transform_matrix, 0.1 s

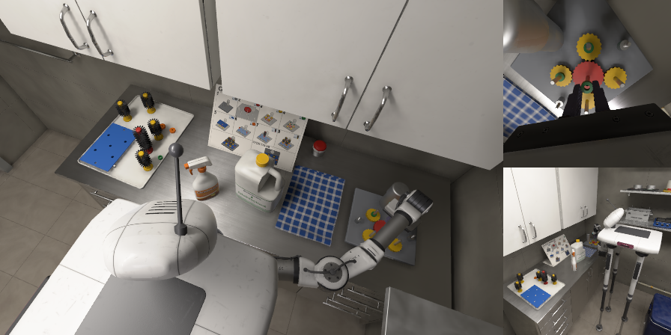R 637 -569 105, 12 -6 -99, -50 -86 0, 21. Base. Camera 68 -182 1124, 51 16 -85, 35 -94 3
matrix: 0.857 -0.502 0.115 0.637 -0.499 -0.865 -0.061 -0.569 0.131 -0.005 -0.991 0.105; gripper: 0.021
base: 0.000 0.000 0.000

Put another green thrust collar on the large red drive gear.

matrix: 0.861 -0.495 0.116 0.638 -0.492 -0.869 -0.061 -0.570 0.130 -0.004 -0.991 0.091; gripper: 0.010
